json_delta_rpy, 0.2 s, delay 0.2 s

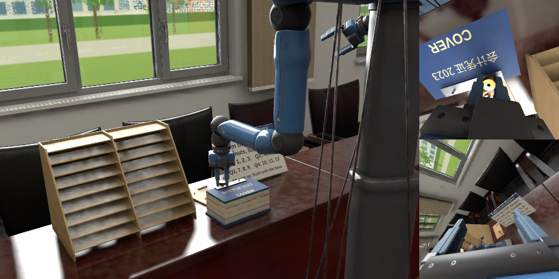R 589 -87 1356, 49 70 -51, 25 -68 -69, 94. L 341 397 884, 0 0 -100, 0 100 0, 24. Base. Camera -1108 517 1509, 95 -5 -30, -6 -100 -3

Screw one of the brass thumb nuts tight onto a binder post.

{"left": {"rotation": {"roll": -0.1, "pitch": 0.1, "yaw": -23.4}, "grip": 0.21}}
